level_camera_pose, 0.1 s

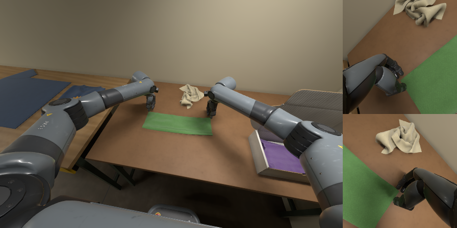R 240 575 496, -3 90 -44, 4 44 89, 23, tips 17 27 123, 25 66 125, 6 67 125, -14 66 121. L -137 583 561, -10 91 -41, -22 -42 -88, 22, tips 17 -27 123, 25 -66 125, 6 -66 124, -14 -66 121. Base. Head 9 49. Camera 625, 0 75 66, 100 0 0
R560644374497590456504544589023t500500500i500500500m500500500r500500500 L466646390490591459478458412022t500500500i500500500m500500500r500500500 B500500500 E500500

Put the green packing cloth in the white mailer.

R560640374500593464496535593023m500499500 L464642390491594468476467409023i500500501
